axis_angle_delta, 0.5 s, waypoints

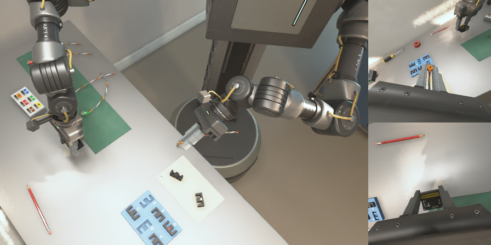R 475 -572 933, 21 -9 -97, -70 -70 -9, 44. L 495 -225 1055, 49 -66 -57, -85 -22 -48, 13. Camera 880 -272 1855, -49 5 -87, -5 100 8

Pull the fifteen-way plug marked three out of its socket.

right position: -1.3 -4.6 -6.4; rotation: -0.81 0.22 0.54 6.7; gripper: 3.4
left position: 0.0 0.0 0.0; gripper: 0.0
